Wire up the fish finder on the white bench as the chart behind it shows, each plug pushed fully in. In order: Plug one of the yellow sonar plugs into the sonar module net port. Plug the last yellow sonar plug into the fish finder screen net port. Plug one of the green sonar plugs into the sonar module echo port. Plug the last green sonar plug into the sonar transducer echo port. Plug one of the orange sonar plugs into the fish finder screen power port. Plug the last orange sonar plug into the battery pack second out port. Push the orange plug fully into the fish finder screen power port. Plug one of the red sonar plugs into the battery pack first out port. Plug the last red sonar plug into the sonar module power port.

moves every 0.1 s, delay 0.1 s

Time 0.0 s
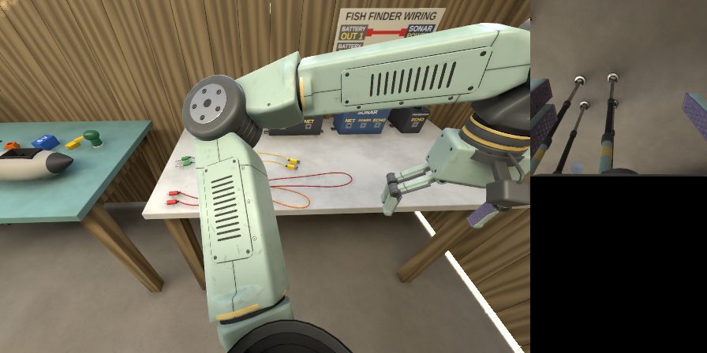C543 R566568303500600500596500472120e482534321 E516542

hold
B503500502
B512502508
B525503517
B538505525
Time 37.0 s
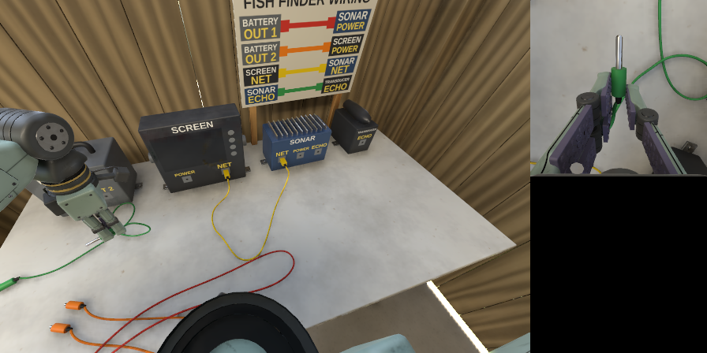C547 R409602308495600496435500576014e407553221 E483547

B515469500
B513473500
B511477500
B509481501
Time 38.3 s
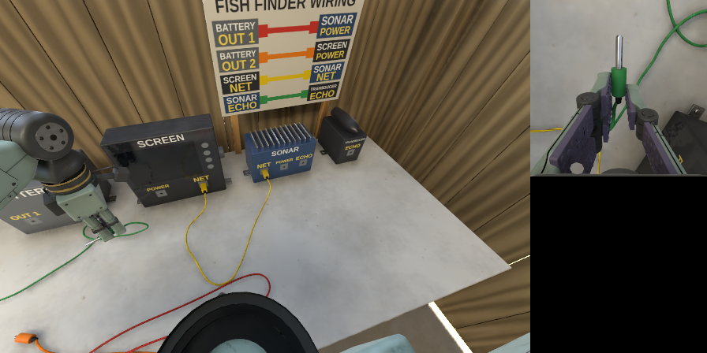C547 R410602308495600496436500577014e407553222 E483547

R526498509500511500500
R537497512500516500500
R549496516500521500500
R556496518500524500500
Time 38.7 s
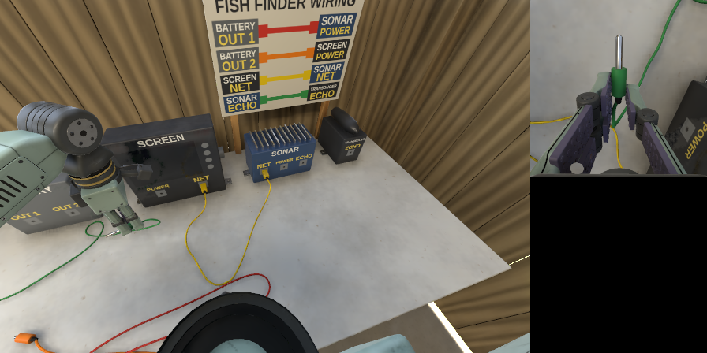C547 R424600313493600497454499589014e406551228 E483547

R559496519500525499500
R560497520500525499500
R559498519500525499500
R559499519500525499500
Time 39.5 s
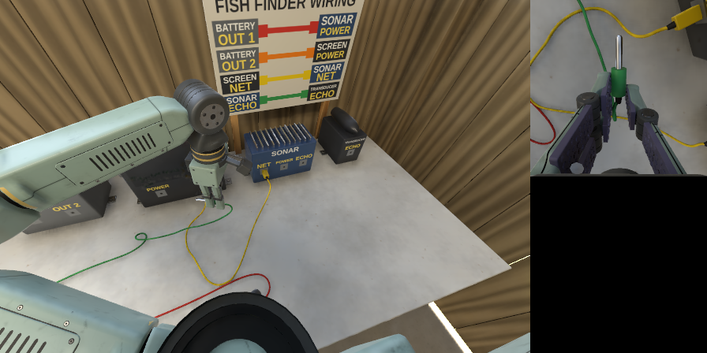C547 R470599328493600501519500598014e408547263 E483547

R559504520501525499500
R559504520501525500500
R559505519500525500500
R559506519500525499500
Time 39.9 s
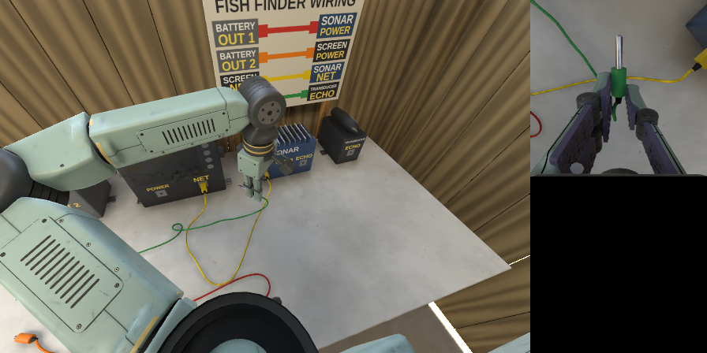C547 R495601336493600503553501585014e417546288 E483547

R558508519501525499500
R556508519501524499500
R556509520501525499500
R551510521500524499500
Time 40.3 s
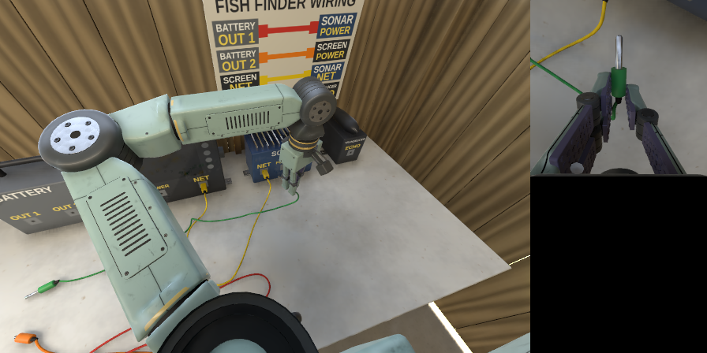C547 R521605345496600505582501558014e438548313 E483547

R541512522501521499500
R528513521501517499500
R515512518501512499500
R505509513500507500500
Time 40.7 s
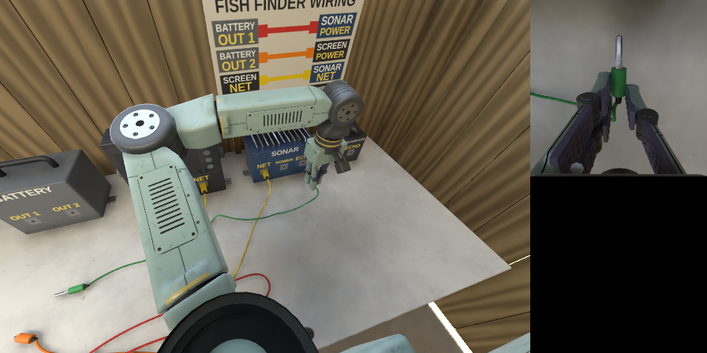C547 R535610353498600506594500535014e450552322 E483547

R499505507
hold
R499499500501500500500
hold
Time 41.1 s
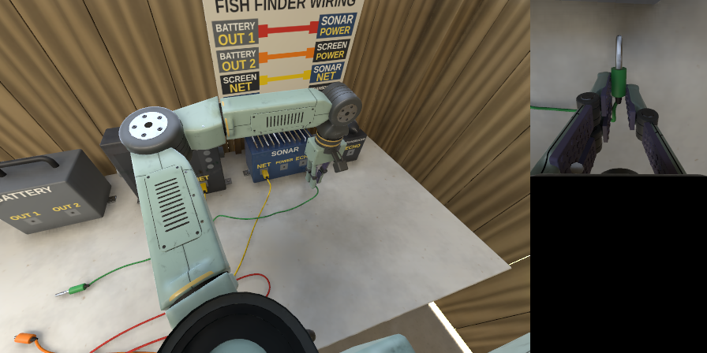C547 R535611355497600506595500533014e450553323 E483547

hold
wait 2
R499500501
hold
hold
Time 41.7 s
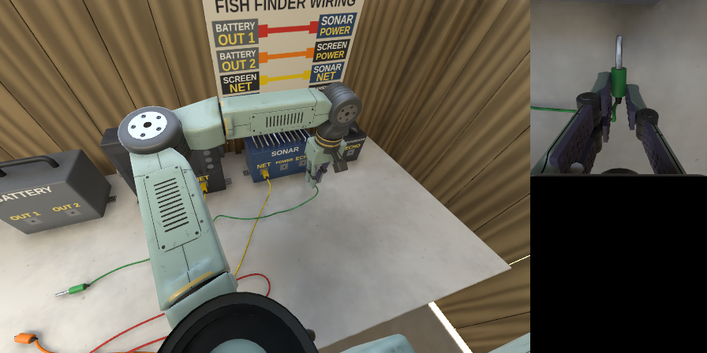C547 R534611355497600507595500532014e450553322 E483547

hold
R499500506500501500500
R498500512
R497500516500502500500
R497500517501502500500
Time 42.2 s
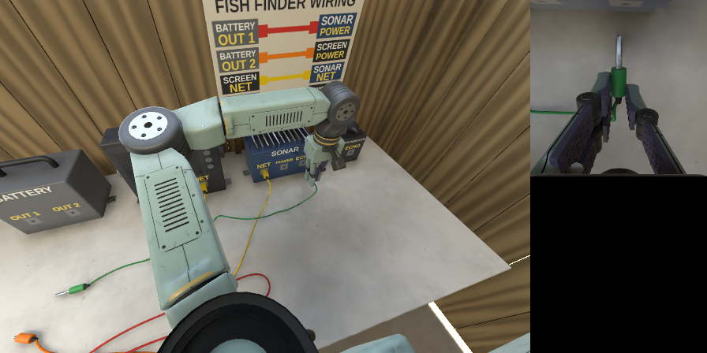C547 R534611358498600506595500531014e451553323 E483547

R496500516
R496500514
R496500513
R495500514
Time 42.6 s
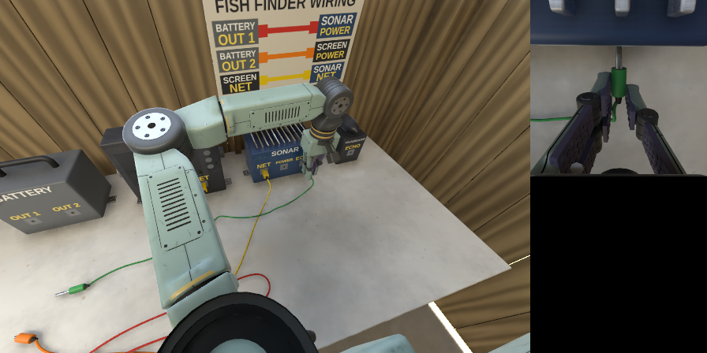C547 R532611364498600507595500530014e451554323 E483547

R495500515
R495501515
R495500515
R496500514
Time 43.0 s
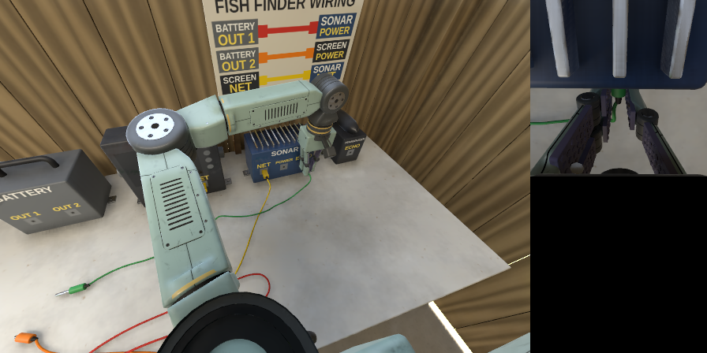C547 R531611368498600505595500530014e452555324 E483547

R498500507
R499500503
R499500501
R500499499
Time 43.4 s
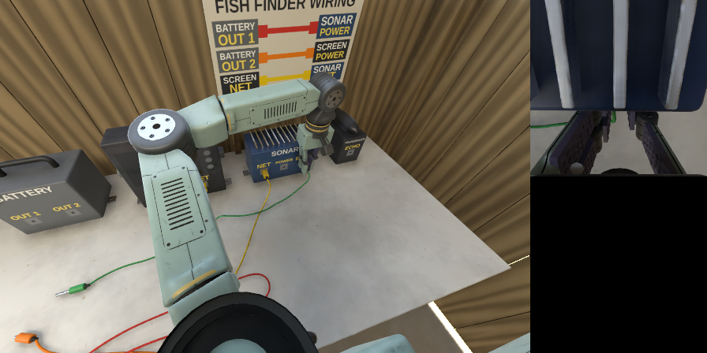C547 R531611370498600506595500530014e452555324 E483547

hold
hold
R500499500500500500518
hold
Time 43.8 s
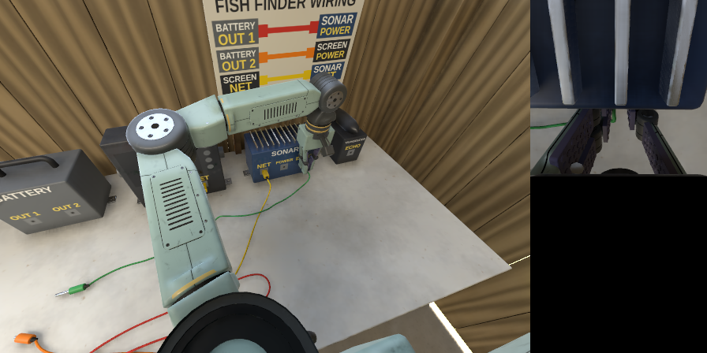C547 R531611369498600507595500530014e452555324 E483547

hold
hold
hold
hold
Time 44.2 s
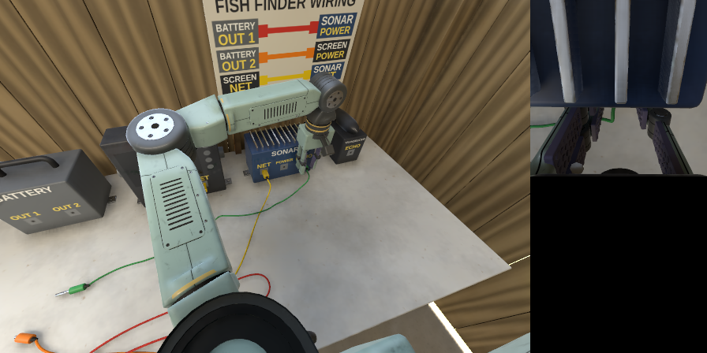C547 R531611369498600507595500530032e452555324 E483547

R500500499
R500496498
R500491496
R499485492500499500500
R495480486500497500500
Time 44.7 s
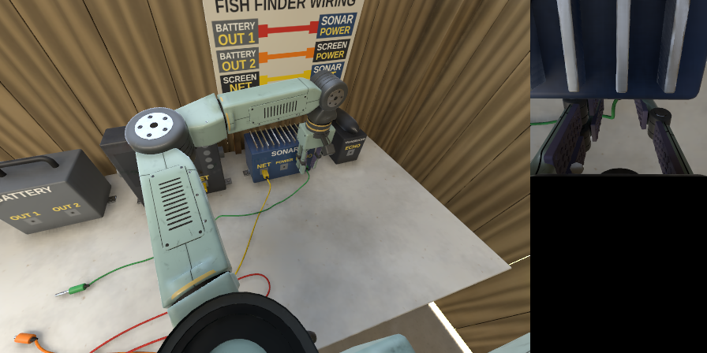C547 R531609369498600507595500530032e452554323 E483547

R484479480500494500500
R472482476500491500500
R459488472500487500500
R451493470499484500500
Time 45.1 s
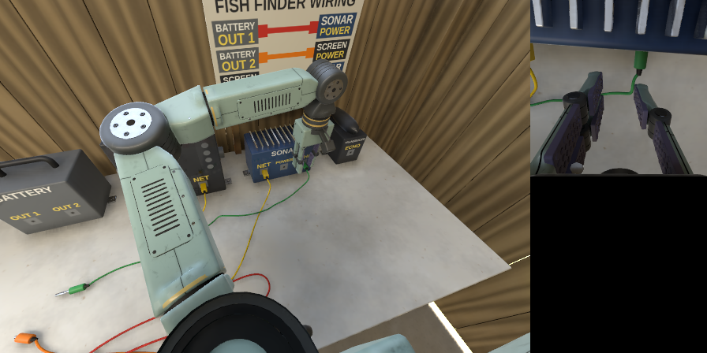C547 R523600360497600508592500539032e441548315 E483547

R446497469499483500500
R445498468499482500500
R446498468499482500500
R445498468499482500500
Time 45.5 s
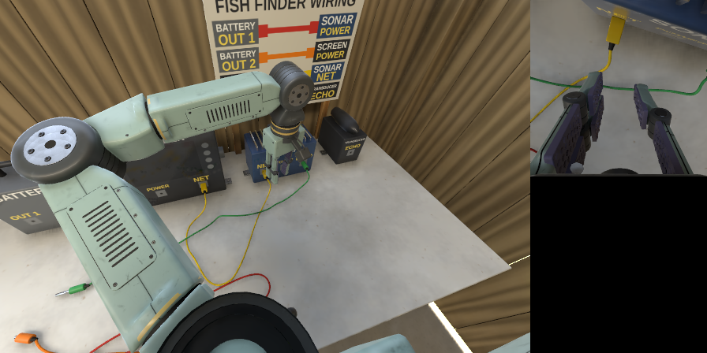C547 R504599349496600507582499558032e427547302 E483547

R446499469499483500500
R445500469499483501500
R445500468499482501500
R445500468499482500500
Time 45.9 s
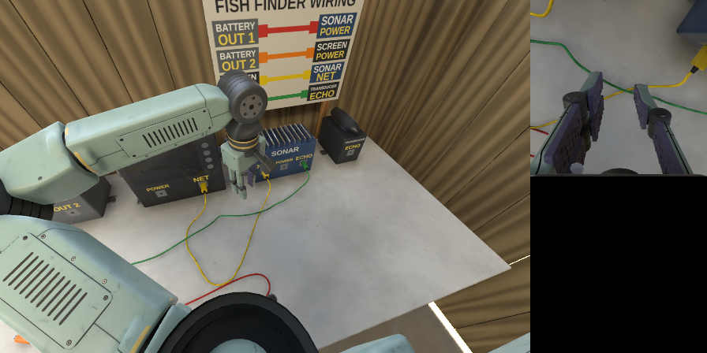C547 R481598336495600506565499576032e412548279 E483547

R446502469499482500500
R445503468499482500500
R445503468499483500500e497498433
R445503468499483500500e503493431
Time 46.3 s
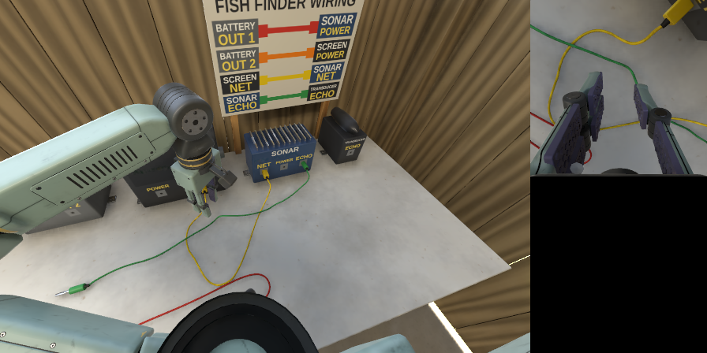C547 R456599321494600504541499591032e404552245 E483547

R445504468499482501500e506498436
R446505469499482501500e507507444
R446506469500483501500
R446506469500483500500e513507452
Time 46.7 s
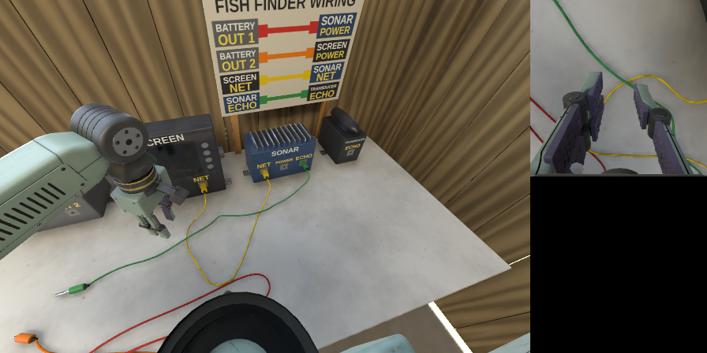C547 R434601308493600501517500599032e407554221 E483547

R446506469500483500500e518495456
R446506469499482500500e518493462
R447507469499482501500e515500469
R447508470500483501500e513505473
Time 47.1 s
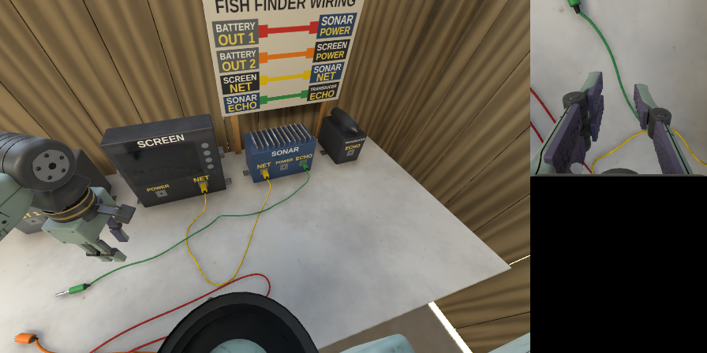C547 R411603295494600499492500600032e414554204 E483547

R454510474500485501500
R462510478500487501500
R475510486499490501500
R487507493500494501500
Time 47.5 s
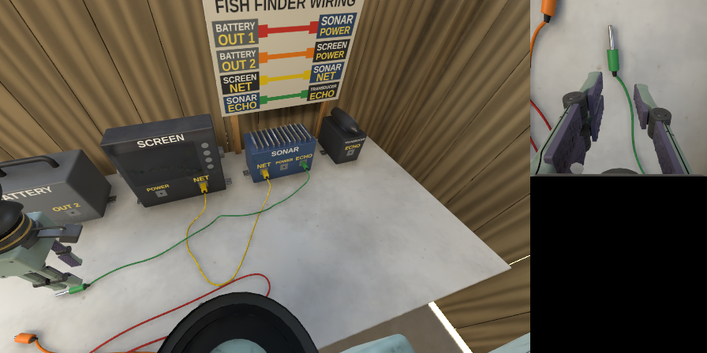C547 R393607284494600498471500596032e417556198 E483547

R495504498
hold
hold
R500500500
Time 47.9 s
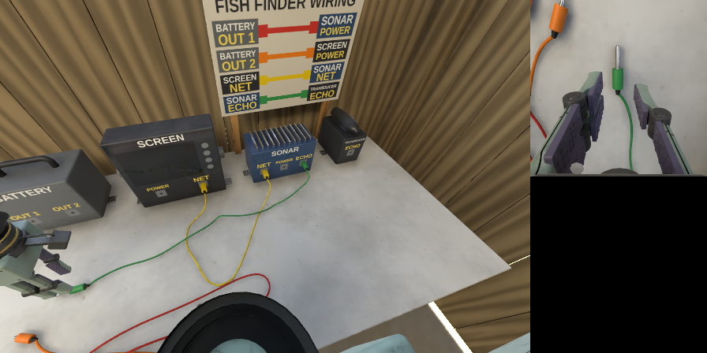C547 R391609283493600498468499595032e417557197 E483547

R500501500
R502504500
R504509501
R506516502
R507522503
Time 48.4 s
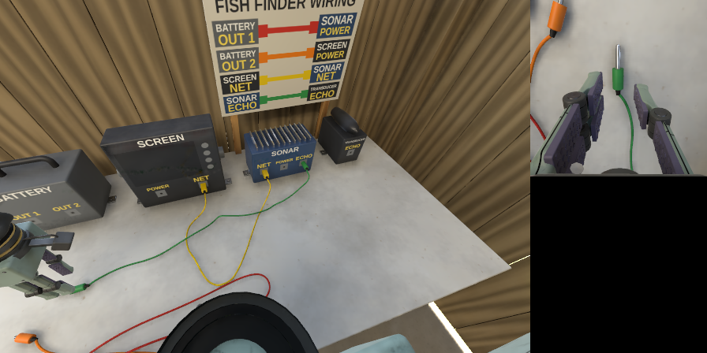C547 R392611283493600498468500595032e417559197 E483547

R506523502
R504520501
R501513501500499500500
R500507500
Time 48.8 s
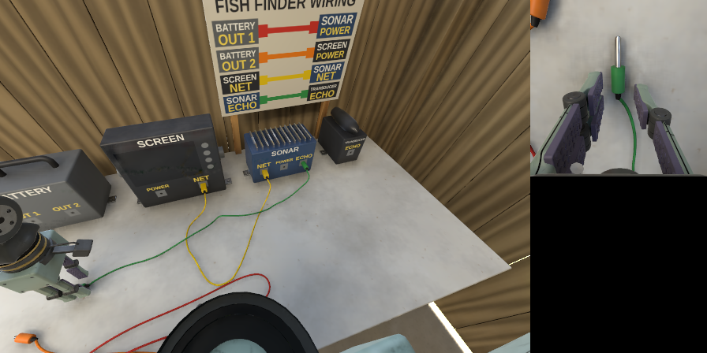C547 R394620284493600498468500595032e416562197 E483547

R500503500
hold
hold
R500500500500500500468
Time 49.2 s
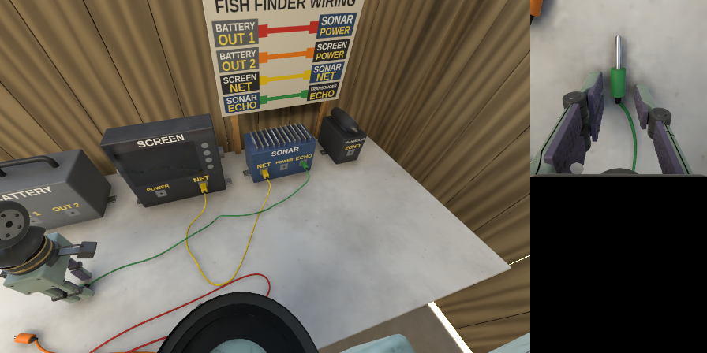C547 R394622284493600498467500595032e416563197 E483547

hold
hold
hold
hold
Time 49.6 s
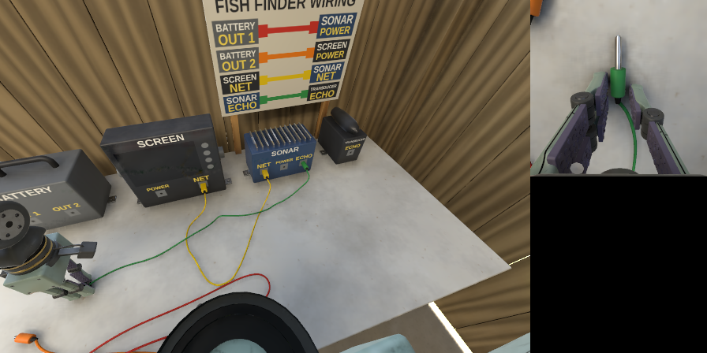C547 R394622284493600498467500595014e416563197 E483547

hold
hold
hold
R500498500
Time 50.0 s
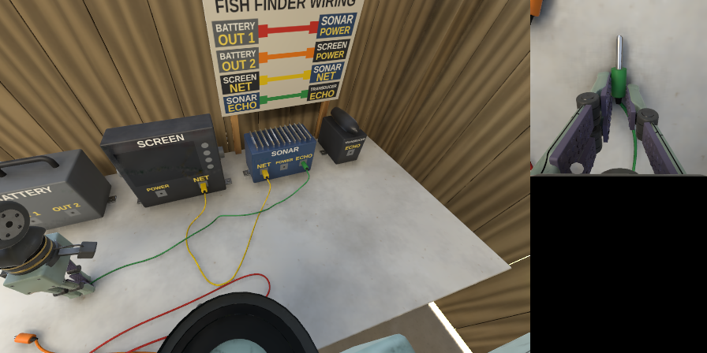C547 R394622284493600498467500595014e416563197 E483547

R500491500
R500483500
R500479500
R500480500
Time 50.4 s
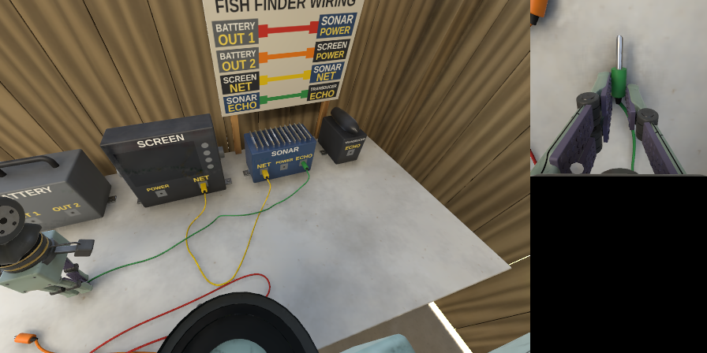C547 R394617284493600498467500595013e417560197 E483547

R500488500
R500496500
hold
hold
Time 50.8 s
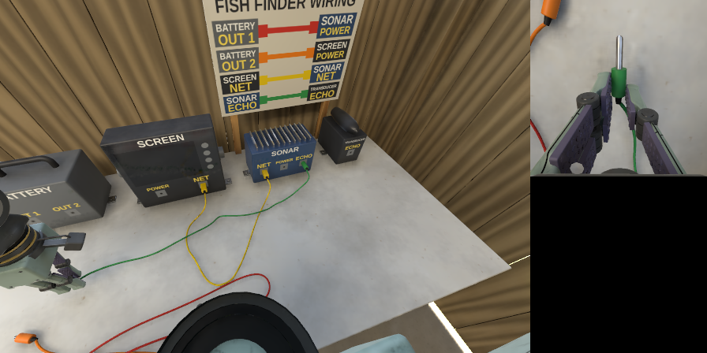C547 R394613284493600498467500595013e417558197 E483547

R502496501500501500500
R506492502500502500500
R515488506500504500500
R525488511500506500500
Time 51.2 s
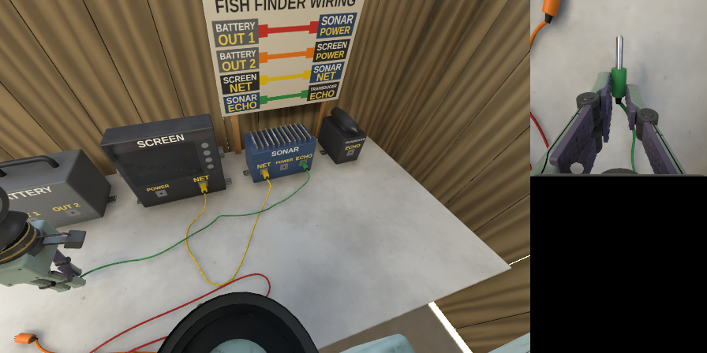C547 R397610285493600498470500595013e417557198 E483547

R538489517500509500500
R548492521500511499500
R553493523500513499500
R555495524500513499500
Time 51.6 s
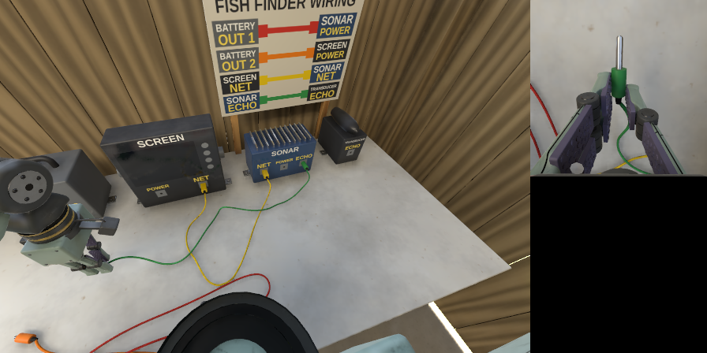C547 R415606293493600499485500599013e414553204 E483547

R555496523500513499500
R557496524500514499500
R556496524500513499500
R556497524500513499500
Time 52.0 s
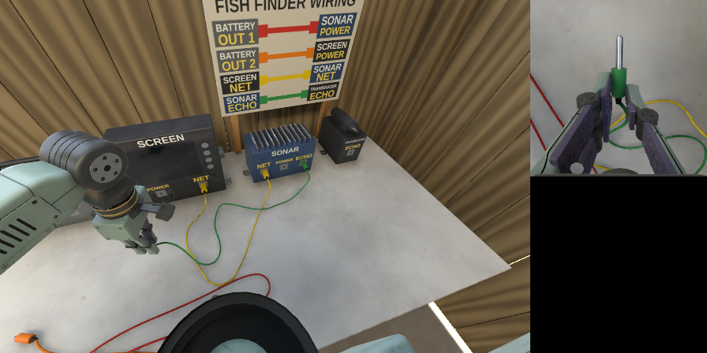C547 R436604302492600500501500600013e410550214 E483547

R556497524500513499500
R555497524500514499500
R555497524500513499500
R556498525501513499500e500499568
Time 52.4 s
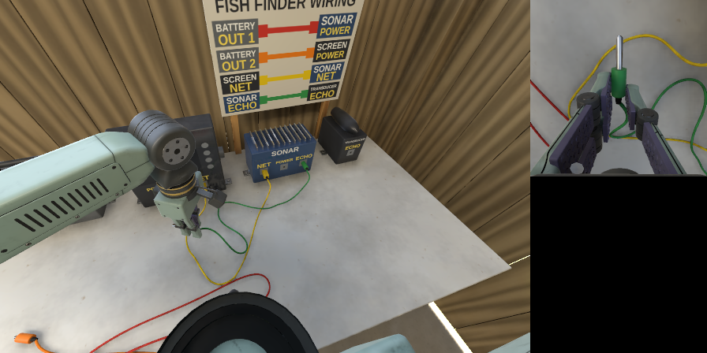C547 R458603311493600501520501598013e407544236 E483547

R556499524501513499500e505503571
R556499524500514499500e512499571
R556499524500514499500e518504573
R556499524500513499500e523509572
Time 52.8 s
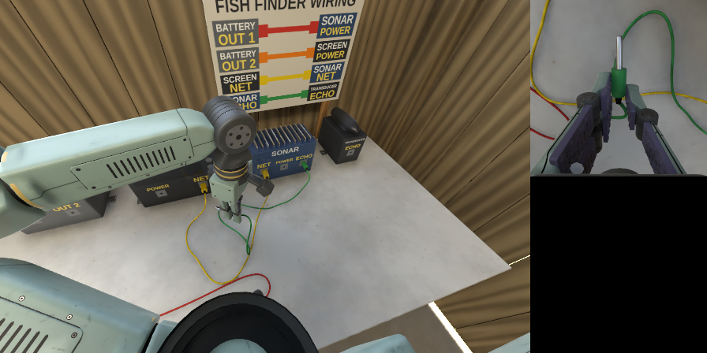C547 R484603322493600502541501591013e412542273 E483547

R557501525501513499500
R555500524501513500500
R556500524501514499500
R555501524500514499500
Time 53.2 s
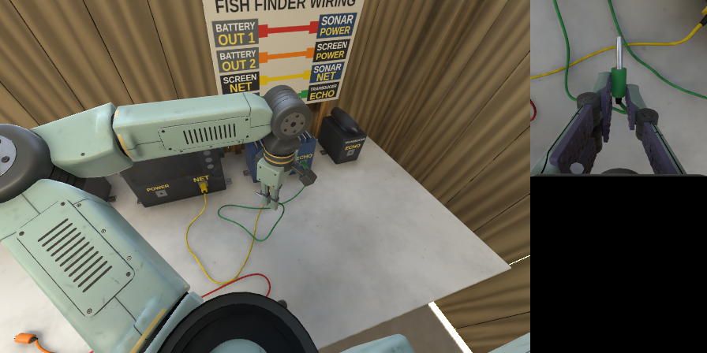C547 R507603332494600503557501582013e426542298 E483547

R555502525500513499500
R556502525501513499500
R556502525501513499500
R556503525501513499500
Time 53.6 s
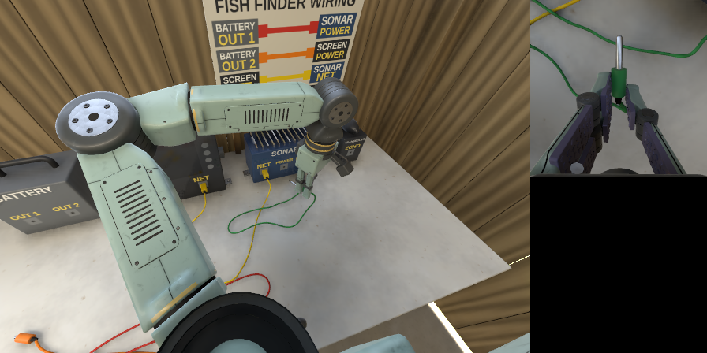C547 R530603342495600504572501570013e446543316 E483547

R556503525501514500500
R555503524501514499500
R554504524501513499500
R554505525501513499500
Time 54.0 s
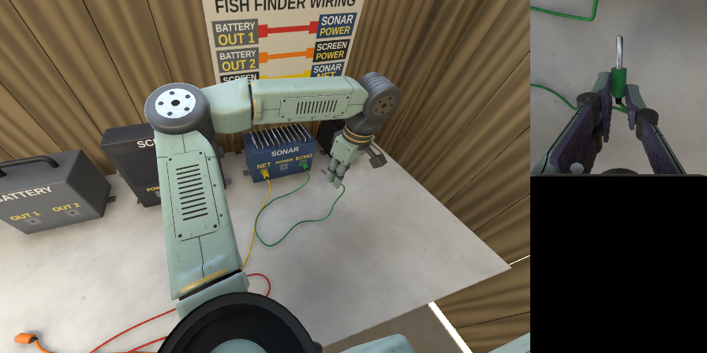C547 R551605350496600504582501557013e463544325 E483547

R553505526501513499500
R547506526501512499500
R537508526502511499500
R526510526502510499500
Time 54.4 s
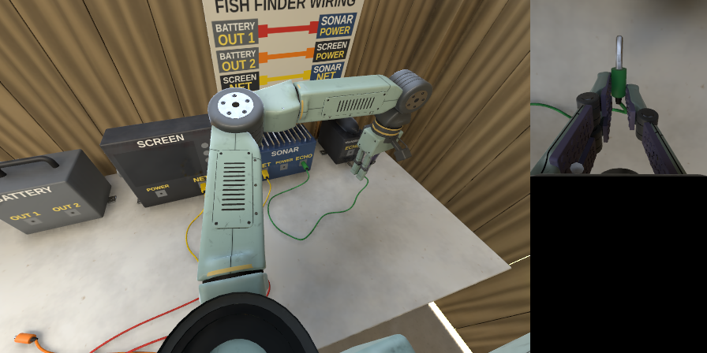C547 R574608361497600505592501539013e489550332 E483547

R512510520501506500500
R503507514501503500500
R499504508
hold
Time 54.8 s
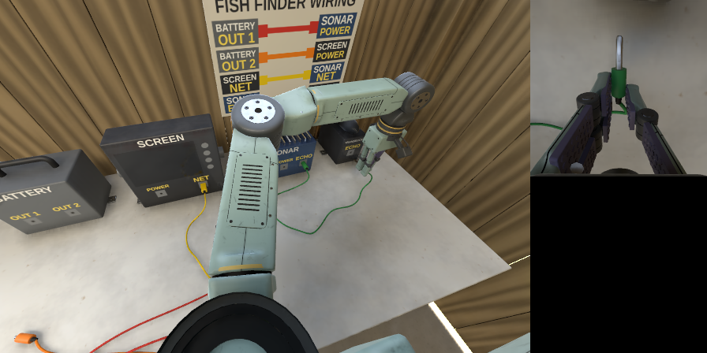C547 R577611367498600506594500533013e494553333 E483547

hold
hold
R500500507500501500500
R500500513501502500500
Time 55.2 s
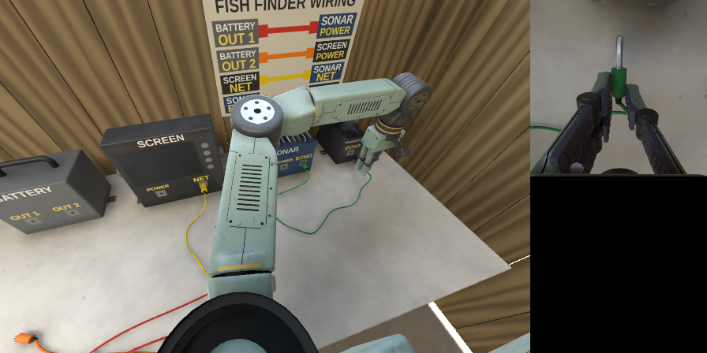C547 R577611369498600506594500533013e494553333 E483547

R499501518501502500500
R498501519502502501500
R497501517
R497500514
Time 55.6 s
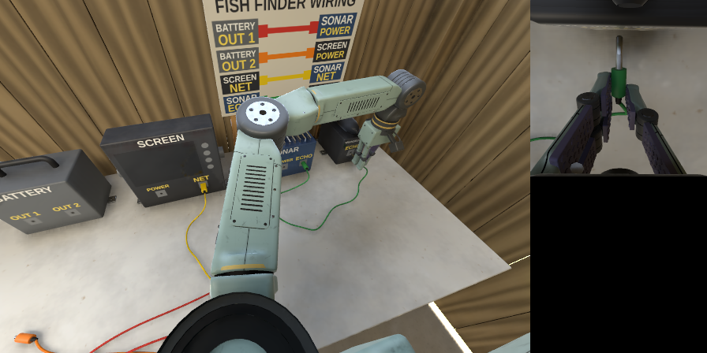C547 R576611375497600508595500531013e496554333 E483547

R496499514
R495500514
R495500516
R495500516
